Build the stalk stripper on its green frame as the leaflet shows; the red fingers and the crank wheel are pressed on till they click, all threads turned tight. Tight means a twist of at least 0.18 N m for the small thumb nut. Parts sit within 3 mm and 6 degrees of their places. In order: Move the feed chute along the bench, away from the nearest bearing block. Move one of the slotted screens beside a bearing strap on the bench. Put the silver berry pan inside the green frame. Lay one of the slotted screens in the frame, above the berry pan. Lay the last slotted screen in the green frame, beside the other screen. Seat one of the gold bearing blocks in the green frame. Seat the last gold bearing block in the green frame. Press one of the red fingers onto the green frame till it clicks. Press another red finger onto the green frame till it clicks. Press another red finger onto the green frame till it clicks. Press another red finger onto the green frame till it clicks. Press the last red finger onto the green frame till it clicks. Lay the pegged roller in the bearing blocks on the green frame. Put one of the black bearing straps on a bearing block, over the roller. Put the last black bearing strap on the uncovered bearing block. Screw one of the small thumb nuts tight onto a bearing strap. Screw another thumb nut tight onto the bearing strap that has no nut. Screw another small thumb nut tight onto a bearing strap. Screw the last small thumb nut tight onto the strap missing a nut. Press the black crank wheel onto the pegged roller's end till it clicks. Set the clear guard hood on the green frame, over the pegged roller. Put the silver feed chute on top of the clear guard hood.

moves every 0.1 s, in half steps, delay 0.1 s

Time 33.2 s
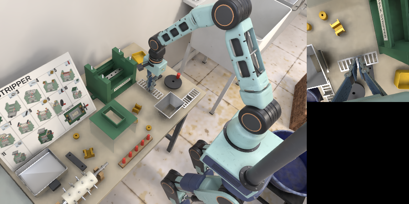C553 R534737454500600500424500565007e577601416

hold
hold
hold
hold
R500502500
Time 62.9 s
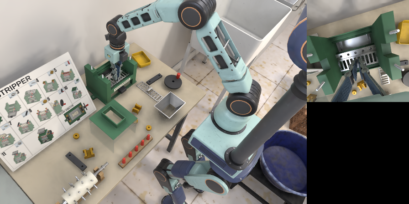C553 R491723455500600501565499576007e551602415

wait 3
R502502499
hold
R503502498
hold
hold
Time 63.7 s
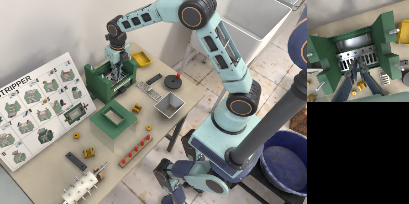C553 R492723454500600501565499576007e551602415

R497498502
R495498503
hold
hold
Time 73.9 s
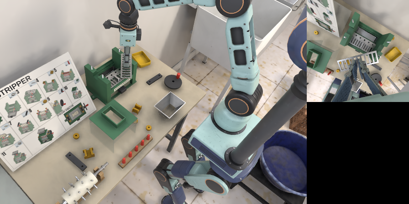C553 R500691447501600501502499600007e572587411

R456494520501538502500
R456494524500538500500
R456494524500536500500
R457496533501536502500e461528509
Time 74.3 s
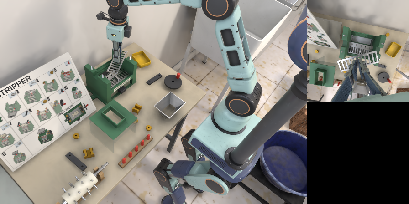C553 R491690451501600500527499596007e565591413

R460500541501536502500e460532512
R462502547500536500500
R462508547501536502500
R469526540501532502500
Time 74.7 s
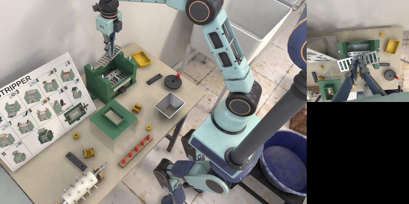C553 R482690461501600500553499585007e556599417

R477542530501524502500
R486542519501514502500
R496532508
R498520501
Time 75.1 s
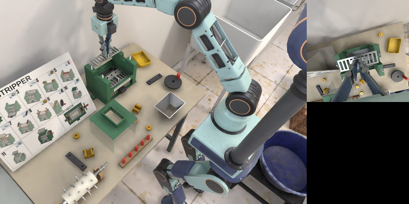C553 R478698466501600500565499576007e550607421

R500514500
R502508499
R502504499
hold
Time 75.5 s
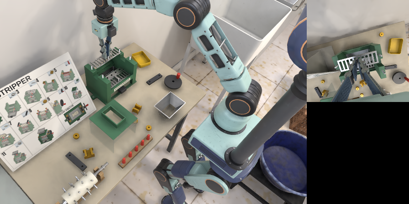C553 R478701466500600501565499576007e549607421

hold
hold
R500520500
R500542500
R500558500
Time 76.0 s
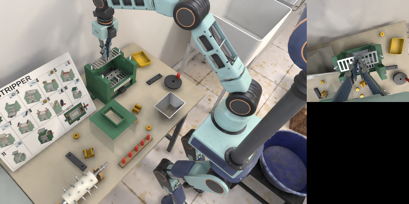C553 R478705466501600501565499576007e549608422

R500558500
R500554500
R500542500
R502530499
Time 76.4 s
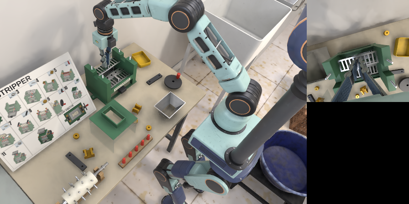C553 R478717466501600501565499576007e546612423

R500518500
R498510501
R500508500
R500504500
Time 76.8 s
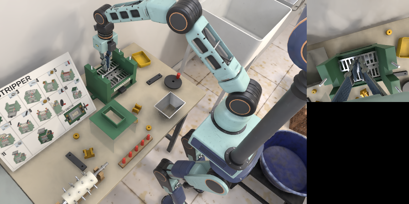C553 R478721466500600501565499576007e545614424

R500502500
hold
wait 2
R500500500
R500504500
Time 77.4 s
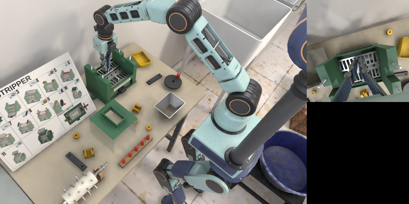C553 R478722466500600501565499576007e545614424

R500508500
R500510500
R500510500
R500510500
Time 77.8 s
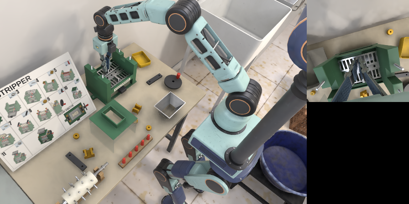C553 R478723466500600501565499576007e544615424

R500510500
R500510500
R500510500
R500510500
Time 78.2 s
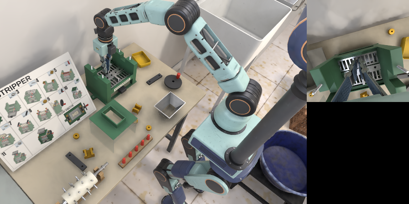C553 R478725466500600501565499576007e544616424

R500500500
hold
hold
hold
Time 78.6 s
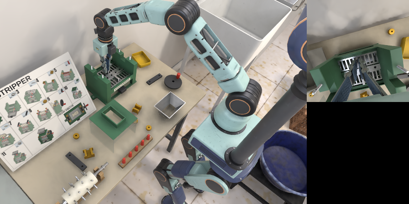C553 R478725466500600501565499576007e544616424

hold
hold
R500502500500500500510
hold
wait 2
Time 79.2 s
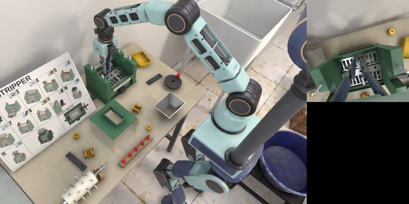C553 R478726466500600501565499576017e544616424

R500492500
R501468497500498500500
R499442491500496500528
R498422475500492500500
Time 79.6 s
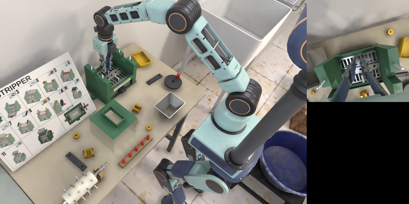C553 R478721466500600501564499577017e545614424

R498414458500488500500
R498412443500484500500
R496424433499480498500
R493448418499476498500
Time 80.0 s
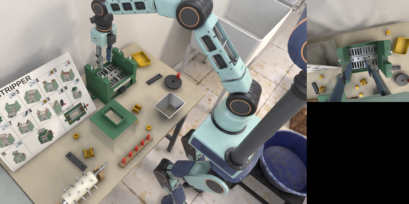C553 R477700454500600501554499584045e551603416

R493474406499472498500
R493490399500470500500
R493500396500470500500
R493508396499470498500
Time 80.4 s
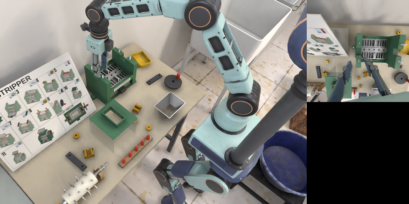C553 R475697435499600501538499593045e554598409

R492512395499468498500
R493516399500470500500
R495518395500470500500
R494520398499470498500
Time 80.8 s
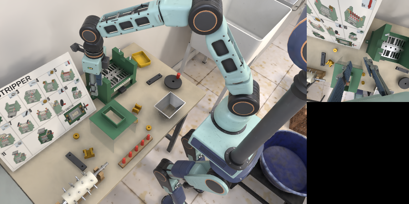C553 R474700413500600501515499599045e554596402

R494522398499468498500
R493522399498470501500
R493524399498470501500
R494530401500470500500
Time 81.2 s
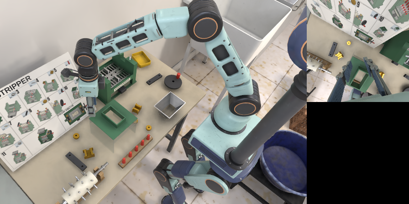C553 R472705390500600501491499600045e552597395

R494540405500472500500
R494552412498474501500
R494564427498478501500
R496568447498484501500
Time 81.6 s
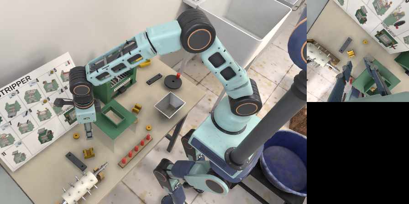C553 R471715370500600501471499596045e546601388

R498562465498490501500
R501546480500494500500
R499530488
R499518496
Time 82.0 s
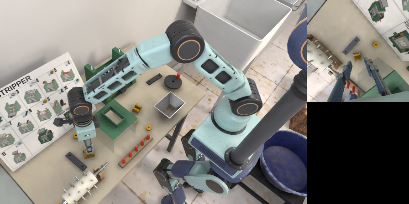C553 R471727363500600501464499593045e540608384

R499510498498500501500
R500506500
R500504500
hold
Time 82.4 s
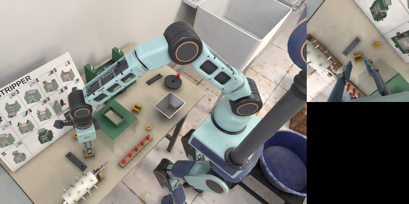C553 R470729363500600500464499593045e539609384

hold
hold
R498520501
R498540501
R498550501
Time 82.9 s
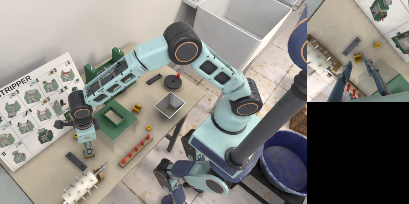C553 R470731363500600500464499593045e538610384

R498546501
R499536498
R500524500
R500514500
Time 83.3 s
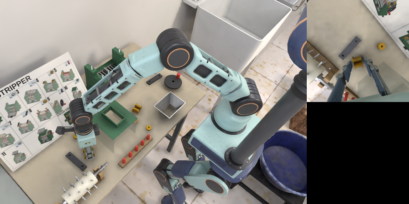C553 R470740363500600500464500593045e535615383

R500510500
R500506500
R500504500
R500502500500500500460
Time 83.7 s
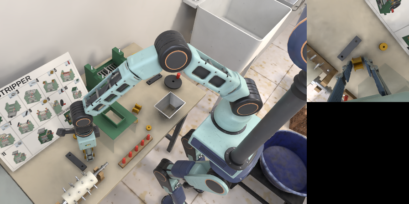C553 R470743363500600500464500593045e534617383

R500500500500500500460
R500500500500500500460
R501500502500500500463
hold
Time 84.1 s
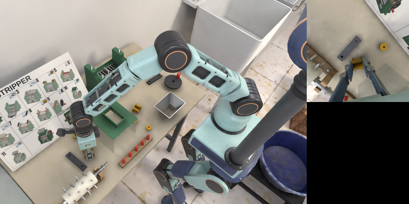C553 R470743363500600500464500593031e534617383

hold
R500500500
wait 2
R500474500
R499446503500502500500
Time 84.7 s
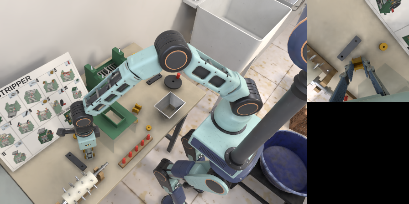C553 R470741363500600500464500593030e535616383

R499418510500506500500
R499404520500508500500
R498398530500510500500
R499400539501514497500
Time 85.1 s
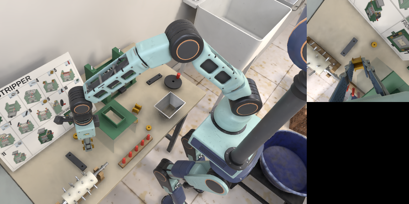C553 R470722367499600501469499595030e542605386

R500406543501518497500
R500412550500520500500
R501432569500526500500
R498454588500532500500
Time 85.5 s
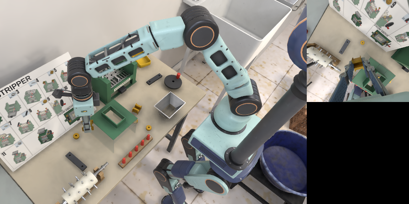C553 R470705376500600500482499598030e548599389

R498472595500536500500
R500478597502536499500
R500484594502536499500
R500484594500536500500
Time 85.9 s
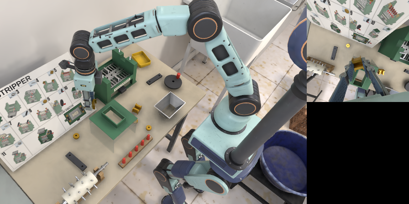C553 R470698400500600501513499599030e552597396

R500482597500536500500
R501482595500536500500
R498484595502536499500
R500484597502536499500
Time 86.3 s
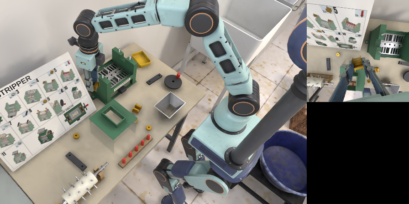C553 R470695418500600500536500593030e552598401

R498490595501536502500
R502498593501536502500
R501516577500530500500
R501532555500520500500
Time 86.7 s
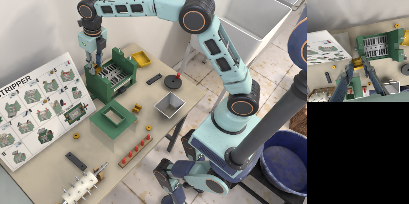C553 R470694438500600500560499580030e550601408

R499536532503510501500
R501528512503504501500
R500518500
R501512497500500500500
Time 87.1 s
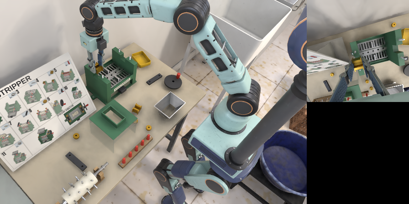C553 R470701444501600501565499576030e547605412

R500506500
R500502500
hold
hold
hold
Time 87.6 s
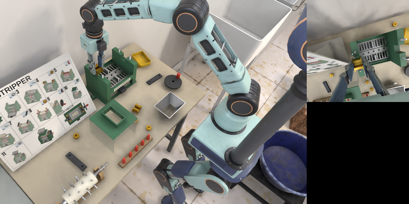C553 R470702444500600501565499576030e547605412

R500502500
R500506500
R498510501
R498510501
R500510500
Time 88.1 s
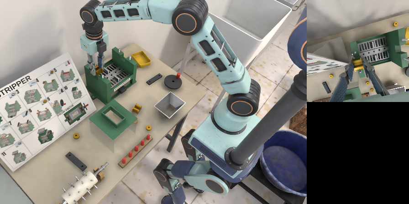C553 R470704444501600501565499576030e547606412

R502510499
R500510500
R500510500
R500510500
